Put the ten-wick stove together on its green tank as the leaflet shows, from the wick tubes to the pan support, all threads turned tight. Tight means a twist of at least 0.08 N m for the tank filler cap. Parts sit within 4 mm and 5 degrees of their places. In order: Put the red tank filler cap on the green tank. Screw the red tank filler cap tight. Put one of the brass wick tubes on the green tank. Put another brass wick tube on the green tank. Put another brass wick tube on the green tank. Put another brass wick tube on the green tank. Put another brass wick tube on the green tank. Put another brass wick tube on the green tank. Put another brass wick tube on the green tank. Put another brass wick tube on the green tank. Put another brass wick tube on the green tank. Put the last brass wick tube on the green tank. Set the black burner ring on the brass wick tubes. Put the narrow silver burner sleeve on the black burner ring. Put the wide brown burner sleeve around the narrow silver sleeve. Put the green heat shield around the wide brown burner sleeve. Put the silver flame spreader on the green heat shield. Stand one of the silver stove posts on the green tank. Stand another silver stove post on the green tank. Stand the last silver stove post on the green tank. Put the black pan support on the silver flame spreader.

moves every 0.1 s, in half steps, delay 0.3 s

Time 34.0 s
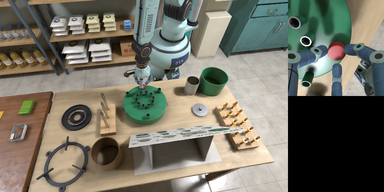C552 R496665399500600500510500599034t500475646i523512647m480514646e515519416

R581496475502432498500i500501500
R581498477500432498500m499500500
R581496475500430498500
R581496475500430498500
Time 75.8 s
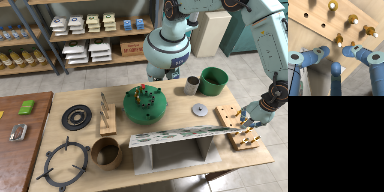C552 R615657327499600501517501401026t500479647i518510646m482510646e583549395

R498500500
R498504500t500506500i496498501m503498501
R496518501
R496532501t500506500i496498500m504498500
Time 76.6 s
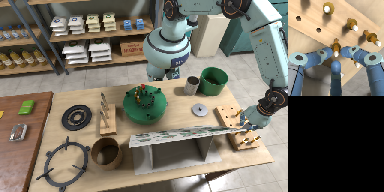C552 R616664327500600500517500401017t500485647i515509647m485509647e584553393

Rt500502499i497498499m503499499
Rt500507496i490494494m510494494
Rt500512492i483490488m517490488
R500496500t500516490i479488485m521488485
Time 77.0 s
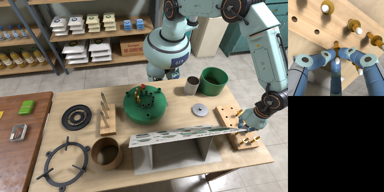C552 R615668327500600500517500401006t500491647i511506648m489506648e585556392

R500472500t500515491
R498446500
R489438506500498500500
R474444515i480490486
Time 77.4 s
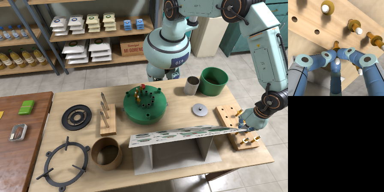C552 R615667327500600500517500401003t500492646i509505646m490505646e585555392

R448456526500496500500
R426466538500494500500
R413478546502494502500
R409484547502494502500
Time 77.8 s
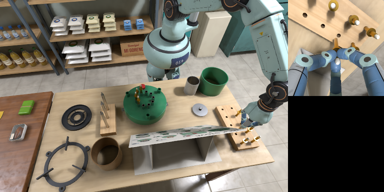C552 R613656328500600500518500402003t500493646i509505646m490505646e582546395

R409488545500494500500
R405488548500494500500
R407488548502494502500
R409488547502494502500
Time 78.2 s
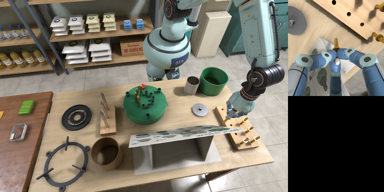C552 R595650338500600500522500403003t500493646i509505646m490505646e573532401

R409490547500492502500
R407490548500492502500m521490486
R409488547502494502500
R407488548502494502500
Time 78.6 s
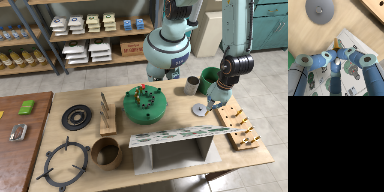C552 R575648348501600500527499404003t500493646i509505646m490505646e562522407

R411490545500494502500
R409488545500494502500
R407488548502494502500
R407488548502494500500
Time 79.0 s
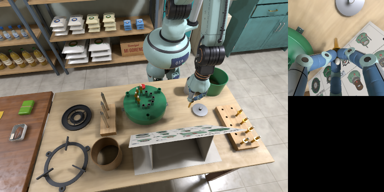C552 R554645359500600500532500405003t500493646i509505646m490505646e553515414

R411490545500494500500
R409490545500492502500
R407492548500492502500
R407494548500494502500
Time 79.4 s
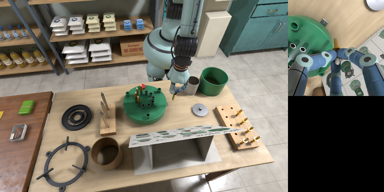C552 R534643369501600500536500407003t500493646i509505646m490505646e543510420

R413502544502494502500
R422512539502494502500t500514492i479490486
R442524527
R466530516
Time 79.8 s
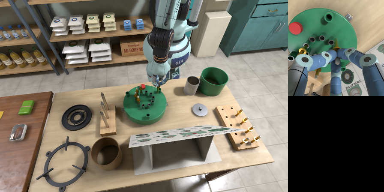C552 R514641379501600499541499409003t500493646i509505646m490505646e535507426

R487520506
hold
hold
hold
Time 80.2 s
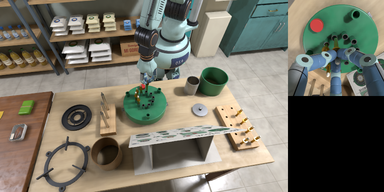C552 R501645386501600500544500410003t500493646i509505646m490505646e527509425

hold
R498504500496500499500
R498506502493500497500
R498508502
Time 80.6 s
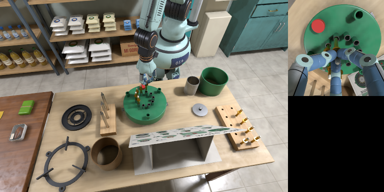C552 R501646386500600500544500410003t500493646i509505646m490505646e527509424

R500508500
R500510500498500500500
R500510500
R500510500i478491486m521490486
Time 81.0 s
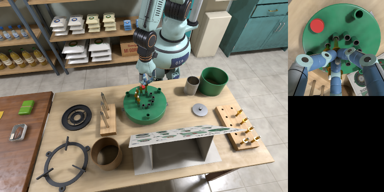C552 R500647386501600497544497410003t500493646i509505646m490505646e526510424

R500510500
R500510500
R500510500
R500510500
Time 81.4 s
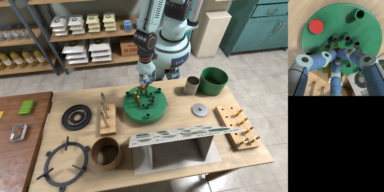C552 R500649386501600497544496410003t500493646i509505646m490505646e525511423

R500510500
R500510500
R500510500
R500510500
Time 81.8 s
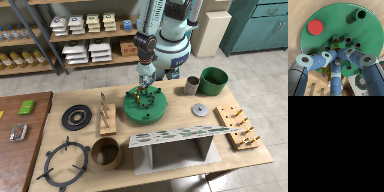C552 R500652386501600497544496410003t500493646i509505646m490505646e524512421

R500508500
hold
R500502500
hold
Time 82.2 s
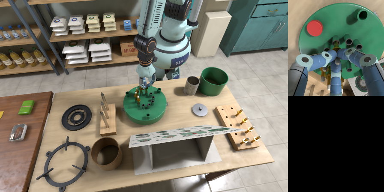C552 R500654386501600497544496410003t500493646i509505646m490505646e523513420

Rt500513493m522491486
Rt500510495i483493490m517493490
Rt500503498i494497497m506497497
Rt500499500i501500500m499500500
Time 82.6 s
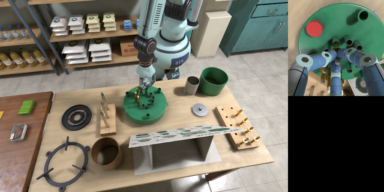C552 R500654386501600497544496410003t500493646i509505646m490505646e523513419

Rt500497500i502501500m497501500
R500496500t500495500i504503500m496502500
R500474500t500488500i509506500m491506500
R502450500i507504500m494504500
R512444498t500494500i504502500m497502500
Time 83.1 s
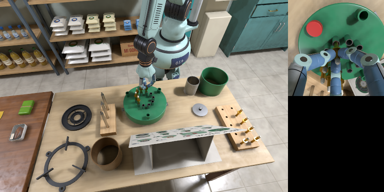C552 R500654386501600497544496410009t500490646i511506647m488506647e523513419

R525452493
R552470486502500500500
R580484479
R591500475500502500500
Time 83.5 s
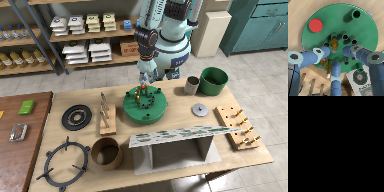C552 R502644386501600496544496410026t500479646i518510647m482510647e527508426

R597508474
R599512476502502500500
R599514476
R599514474500502498500
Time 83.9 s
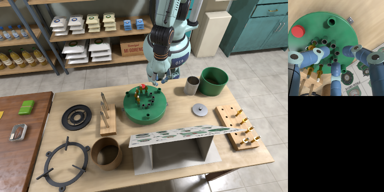C552 R519642381500600497543497410026t500479646i518510647m482510647e536506428

R599514474500502498500
R601514473500502498500
R603514473
R601512473500502498500
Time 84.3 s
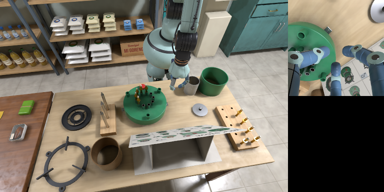C552 R541644376500600498542498409026t500479646i518510647m482510647e546508424

R599512476502502498500
R601514473502502498500
R601514473
R601514473500502500500
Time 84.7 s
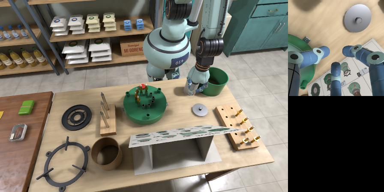C552 R563647370500600498540498409026t500479646i518510647m482510647e556511419

R599514474
R601514473500502498500
R599512474
R601514473500502498500
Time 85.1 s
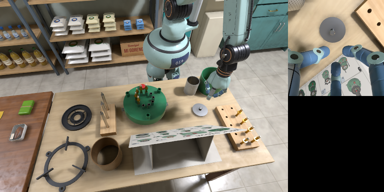C552 R585650364499600499539499408026t500479646i518510647m482510647e567517415

R601516473
R595520474500502498500
R591524477
R568528481500502500500
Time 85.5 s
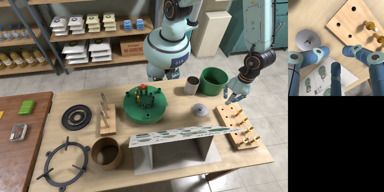C552 R607653359499600499538500407026t500479646i518510647m482510647e578524411

R543530488
R519520494500500498500
hold
hold
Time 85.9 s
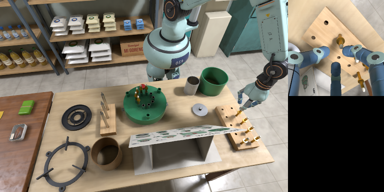C552 R625659354499600500536500407026t500479646i518510647m482510647e589535407

hold
R500516500t500504500i495497500m505498500
R500532498
R500536498t500504501i495497500m505497500
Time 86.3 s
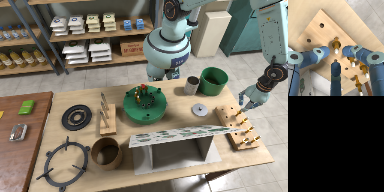C552 R626660354500600500537500407026t500479646i518510647m482510647e590538406

R498528500t500504501i495497500m505497500
R500516500t500505500i495497500m505497500
R500506502500502500500t500506500i495497500m505497500
Rt500506500i495497500m505497500
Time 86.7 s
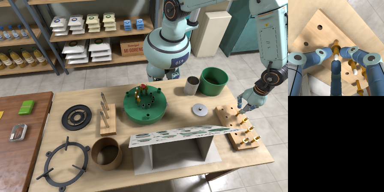C552 R626667354500600500537500407015t500484647i513508647m487508647e591541404

Rt500503499i496498498m504498498
Rt500508495i488493492m512493492
R500496500t500514491i481489486m518489486
R500472500t500516490i480488485m520488485
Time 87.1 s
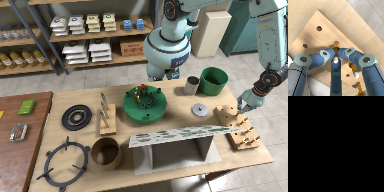C552 R626668354500600500536500407006t500489648i509506648m490506648e592542404

R496446501i480489486m519489486
R486438501m519489487
R470446501
R442456503
R418468505
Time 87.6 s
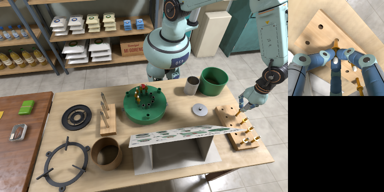C552 R626662354500600499536500407004t500489646i508505646m492505646e590538406

R403478505502502500500
R396484507
R396488507500502502500
R398490507500504502500
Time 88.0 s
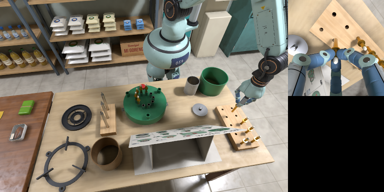C552 R614652354500600499536499407004t500489646i508505646m492505646e582528409

R398490507
R398488507
R398488507500502502500
R396488507
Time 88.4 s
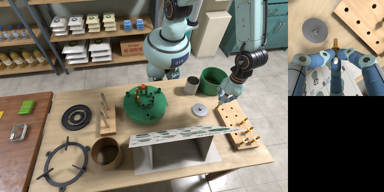C552 R591649356500600500534500406004t500490646i508505646m492505646e570521411

R396488507500502502500
R398490507500504500500
R399490506
R398488507500502502500
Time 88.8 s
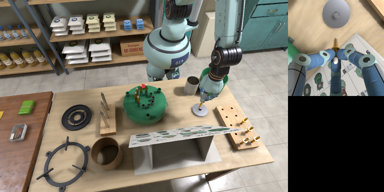C552 R568646358500600500533500405004t500490646i508505646m492505646e559516413

R398488507
R397488505500502502500
R397488505
R397490505500502502500
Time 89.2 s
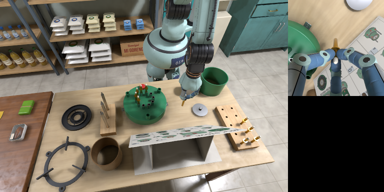C552 R545644359501600500531500405004t500490646i508505646m492505646e548514415

R398492507500504502500
R398494507
R401502506500502502500
R412514506500502502500
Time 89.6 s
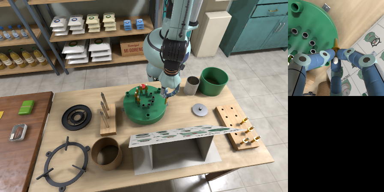C552 R523641360501600500529500404004t500490646i508505646m492505646e538513416

R436524504
R465528500
R486518499
R496506501
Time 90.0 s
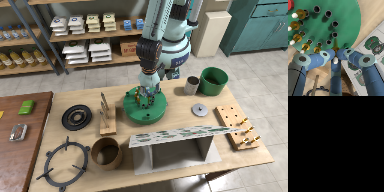C552 R501642362500600500528500404004t500490646i508505646m492505646e528515415

hold
hold
hold
R502504500
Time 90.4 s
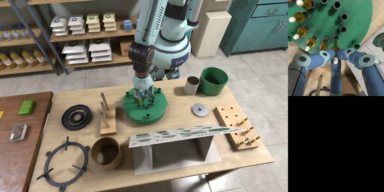C552 R496646362500600500527500404004t500490646i508505646m492505646e524518413

R502506500502500498500
R500508500
R500510500
R500510500
R500510500
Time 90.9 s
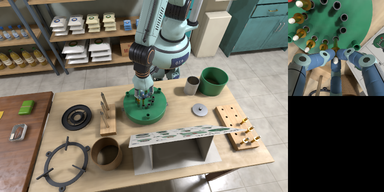C552 R497647362500600501527500404004t500490646i508505646m492505646e524518412

R500510500
R500510500
R500510500
R500510500
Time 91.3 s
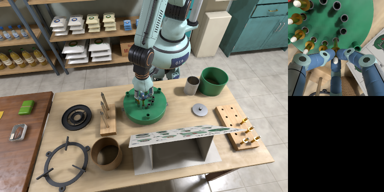C552 R497649362501600501527501404004t500490646i508505646m492505646e524519411

R500510500
R500510500
R500512500
R500512500
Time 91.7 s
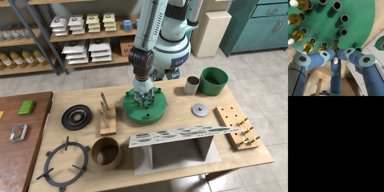C552 R497651362501600501527501404004t500490646i508505646m492505646e523521410

R500510500
R500508500
hold
hold
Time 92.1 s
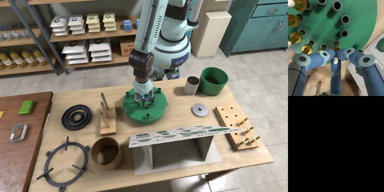C552 R497654362501600501527501404004t500490646i508505646m492505646e523522409

R500500500
hold
Rt500511494i485491490m515492491
R500500500500502500500t500504498i495497497m505497497
Rt500499500i501501500m499500500
Rt500497500i502502500m497502500
R500496500t500495500i504502500m496502500
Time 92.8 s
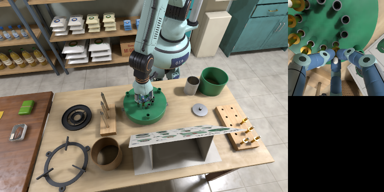C552 R497655362501600501527500404004t500489646i508505646m492505646e522523408

R500472500t500490500i509505500m491505500
R500444500t500493500m493504500
R506432499i505503500
R515432495
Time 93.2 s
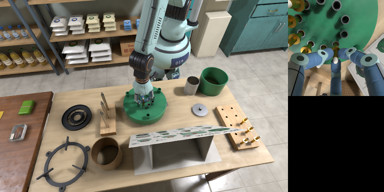C552 R497654362501600501527500404010t500486646i511506647m489506646e522522408

R538442483
R562458474
R583474466500502500500
R593484463500504500500
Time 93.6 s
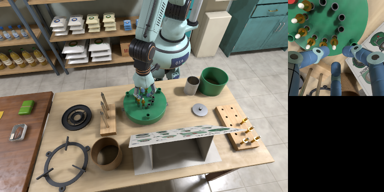C552 R498641362501600500526500404026t500479646i518510647m482510646e526515415

R598486460
R597488462500502498500
R595490462500504498500
R597490462
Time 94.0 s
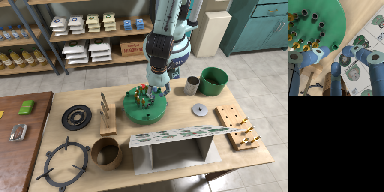C552 R515634355500600501525501403026t500479646i518510647m482510646e535513416

R599488462500502500500
R599488462500502500500
R599490462500504498500
R596488460
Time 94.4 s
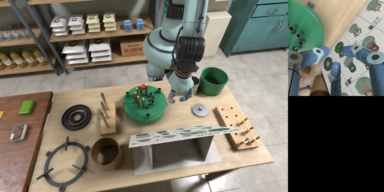C552 R536631346500600501523501403026t500479646i518510647m482510646e544514414

R596488460500502498500
R599490462500502500500
R597492462498504500500
R597492462
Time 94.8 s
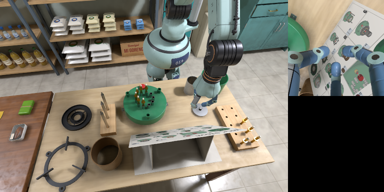C552 R558629338500600501521501402026t500479646i518510647m482510646e553518410

R599496462500502498500
R597500462500502498500
R598508460500504498500
R596516460
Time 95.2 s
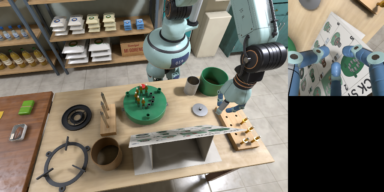C552 R580626329499600500518500402026t500479646i518510647m482510646e563524405

R593532463498502500500
R585546466498502500500
R566564474
R547580481498502498500
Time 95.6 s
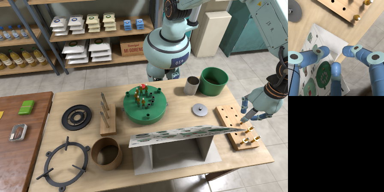C552 R601628321500600501516501401026t500479646i518510647m482510646e573536398

R526594489
R509598494
R500580498
R500560500
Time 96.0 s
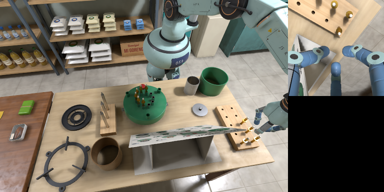C552 R616641315499600500515500401026t500479646i518510647m482510646e582555391

R500532500
hold
R498500500
hold
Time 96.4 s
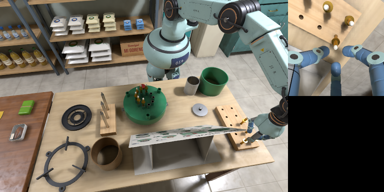C552 R617659314500600500514500401026t500479646i518510647m482510646e584565388

R500502500t500504500i496497500m504498500
R500516500
R500532500t500504500i495497500m504498500
R498536500t500504500i495498500m504498500
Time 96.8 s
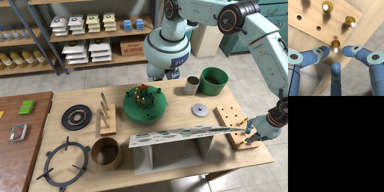C552 R617660314500600500515500401026t500479646i518510647m482510646e584565388

R500530500t500504500i495498500m504498500
R500516500t500504500i495497500m504497500
Rt500504500i495497500m504497500
Rt500504500i495497500m504497500
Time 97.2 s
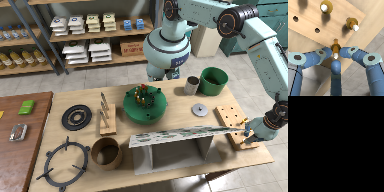C552 R617666314500600500515500401015t500484646i513507647m486508647e585568388

Rt500502499i496497498m504498498
Rt500508495i488493492m512494492
R500496500t500514492i482489486m518490487
R500468500t500516491i480489485m519489486
